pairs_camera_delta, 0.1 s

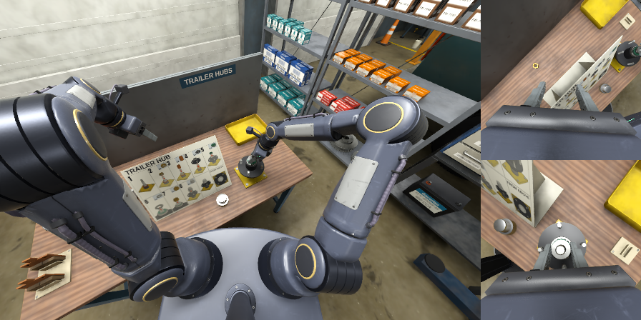R 57 -12 773, -36 43 83, 33 -77 54, 37. L -348 -90 589, 14 25 96, 93 29 -21, 61. Base. Head 0 55. Camera 778, 0 -57 -82

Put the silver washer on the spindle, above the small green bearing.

R: position x=+0 y=+6 z=+8 rotation rx=+0.0 ry=+0.0 rz=+0.0 grip=-4 | L: position x=+0 y=+0 z=+0 | base forward=+0 left=+0 turn_left=+0.0
